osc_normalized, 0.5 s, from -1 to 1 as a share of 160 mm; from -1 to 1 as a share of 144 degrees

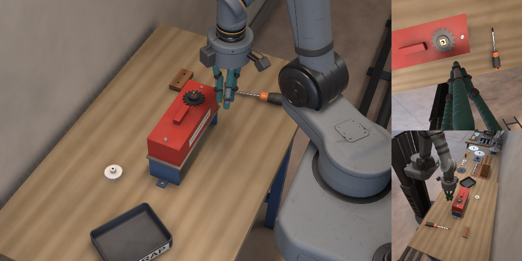R 390 -176 150, 1 0 -100, 50 -87 0, 16. Base. Camera 70 694 1059, 28 -61 -74, -91 -42 0

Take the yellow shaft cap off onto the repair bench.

[-0.211, -0.044, -0.232, 0.000, 0.000, 0.000, 1.00, 0.000, 0.000, 0.000]
